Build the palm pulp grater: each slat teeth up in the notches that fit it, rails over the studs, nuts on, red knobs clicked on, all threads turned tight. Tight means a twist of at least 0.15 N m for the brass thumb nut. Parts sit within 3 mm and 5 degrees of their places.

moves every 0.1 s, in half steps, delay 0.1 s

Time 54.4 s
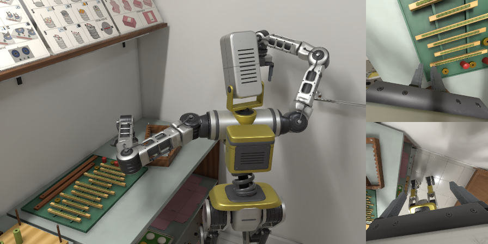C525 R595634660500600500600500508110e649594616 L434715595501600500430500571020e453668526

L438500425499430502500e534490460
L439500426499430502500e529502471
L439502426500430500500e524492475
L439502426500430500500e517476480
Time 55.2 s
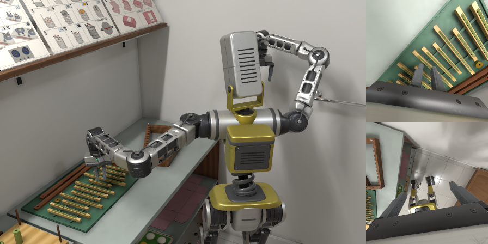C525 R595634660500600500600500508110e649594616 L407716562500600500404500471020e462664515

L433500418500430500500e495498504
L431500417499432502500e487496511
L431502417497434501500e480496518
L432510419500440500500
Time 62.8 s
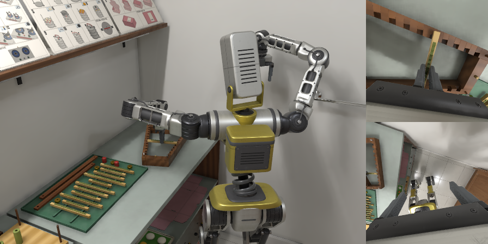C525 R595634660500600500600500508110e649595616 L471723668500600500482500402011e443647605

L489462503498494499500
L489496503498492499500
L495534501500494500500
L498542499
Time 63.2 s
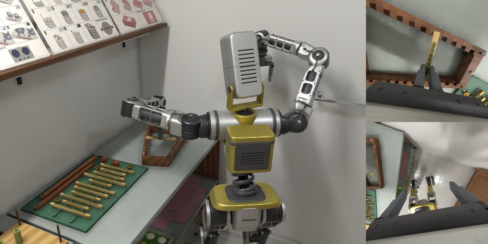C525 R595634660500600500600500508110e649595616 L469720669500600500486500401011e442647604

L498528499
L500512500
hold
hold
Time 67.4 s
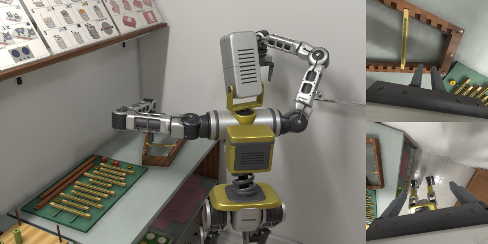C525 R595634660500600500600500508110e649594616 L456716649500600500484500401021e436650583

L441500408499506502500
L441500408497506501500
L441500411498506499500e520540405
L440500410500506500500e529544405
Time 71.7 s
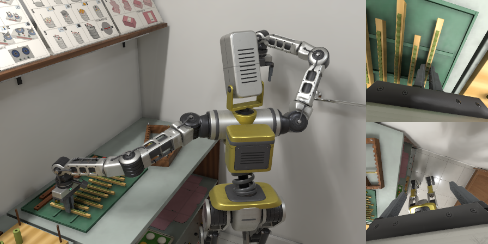C525 R595634660500600500600500508110e650594616 L381734536500600500461500408011e453671527

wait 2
L500486500
L500472500
L504454505
L508440514
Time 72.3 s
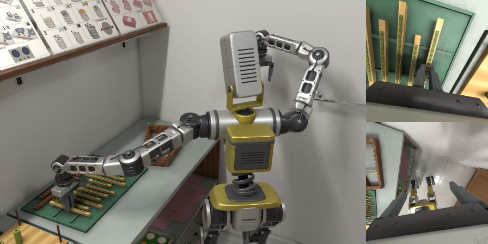C525 R595634660500600500600500508110e649594616 L381730536500600500461500408011e453668525

L521436538498498499500
L536442564e512492484
L548460583500498500500
L552480592501496498500
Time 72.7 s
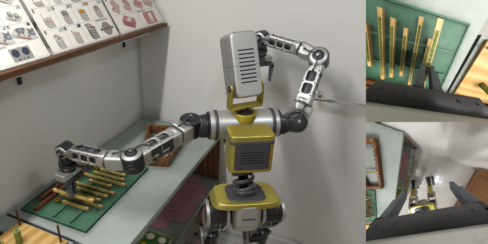C525 R595634660500600500600500508110e649594616 L387717547499600499462499408011e456666522

L555492596501494498500
L555498598
L555500598503496499500
L555502598503496499500e486512520
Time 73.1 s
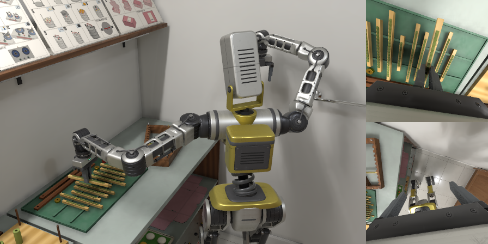C525 R595634660500600500600500508110e649594616 L399715568499600499465499406011e455667523

L555502596501494498500e479510527
L555500596501494498500e475506534
L556500597501496498500
L554500597500496500500
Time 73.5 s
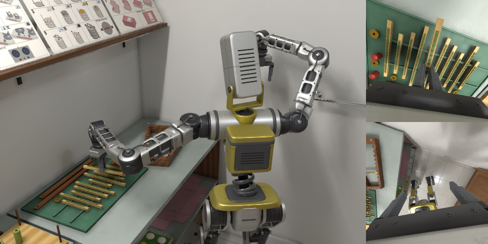C525 R595634660500600500600500508110e649594616 L410716586500600500468500405011e451668528

L555500596500494500500
L555500596501494498500e465490558
L555500596503494499500e465488566
L555500596503494499500e467480571
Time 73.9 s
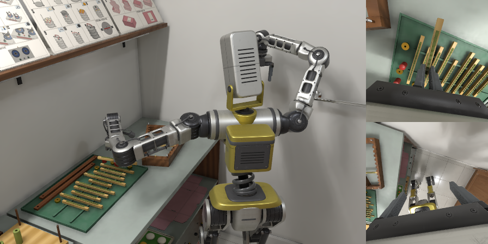C525 R595634660500600500600500508110e650594616 L422716607500600499472499404011e444666539

L555500596500496500500e468470581
L555498596500496500500e473466589
L555500596501494498500
L555500596503494499500
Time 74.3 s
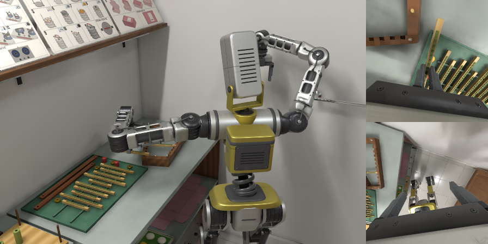C525 R595634660500600500600500508110e649594616 L434716628500600499476499403011e436659557

L555500596502494501500
L555498596
L555500596501496498500
L555500596501494498500
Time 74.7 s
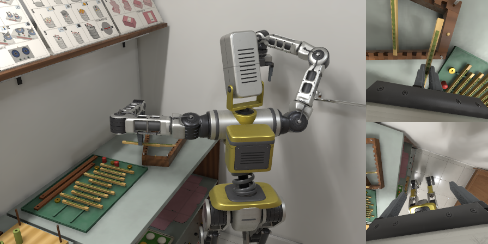C525 R595634660500600500600500508110e650594616 L448716652500600499480499402011e436649585

L555498596
L555498596502496501500e540476601
L555500596502496501500
L553500595502496501500
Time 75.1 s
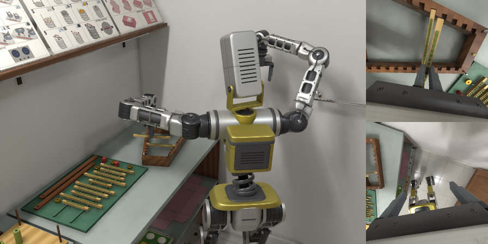C525 R595634660500600500600500508110e649594616 L460716673500600499484499401011e445644608

L552510592501496498500
L550518588
L539530568502498501500
L526540546
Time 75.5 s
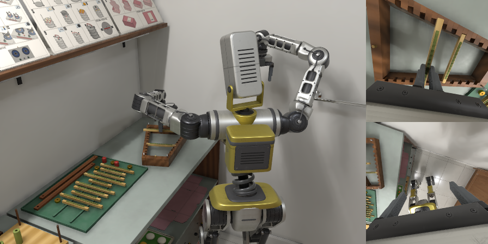C525 R595634660500600500600500508110e649594615 L471718693501600499486499401011e458648626

L512536523
L502524508
L497512501
hold
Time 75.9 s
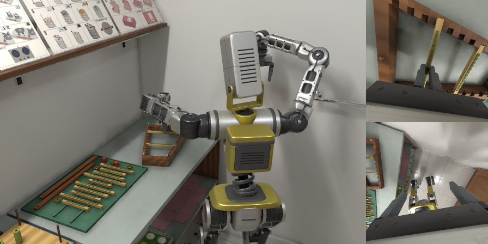C525 R595634660500600500600500508110e649594616 L474725698500600500487500401011e461651629

hold
hold
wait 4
L497502501
L497506501
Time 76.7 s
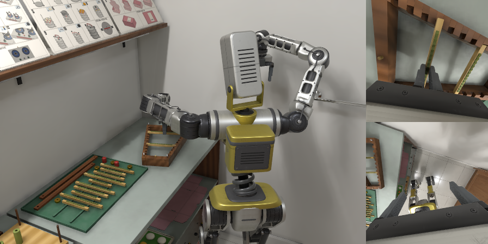C525 R595634660500600500600500508110e649594616 L473725697500600500487500401011e461651629

L500508500
L500508500
L500510500
L500510500
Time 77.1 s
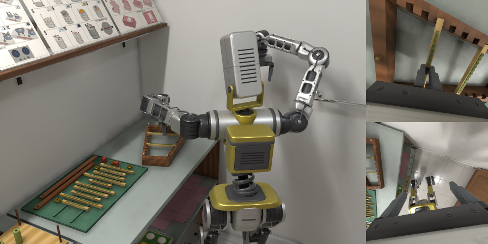C525 R595634660500600500600500508110e649594616 L473727697500600500487500401011e461652629

L500510500
L500510500
L500510500e502498504
L500506500
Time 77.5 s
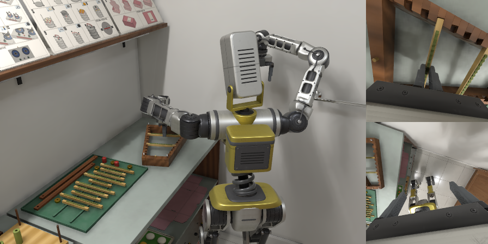C525 R595634660500600500600500508110e650594616 L473730697500600500487500401011e462653629

L500502500
hold
hold
L500500500500500500510
hold
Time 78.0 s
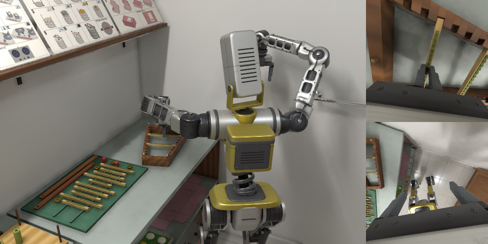C525 R595634660500600500600500508110e650594616 L473730698500600500487500401011e462653630

hold
hold
L500498500
L500488500
L498474499
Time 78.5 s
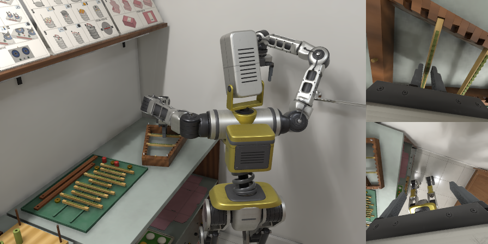C525 R595634660500600500600500508110e650594616 L473730697500600500487500401021e462652629

L493456489
L484442472
L468448444500502500500
L455464419
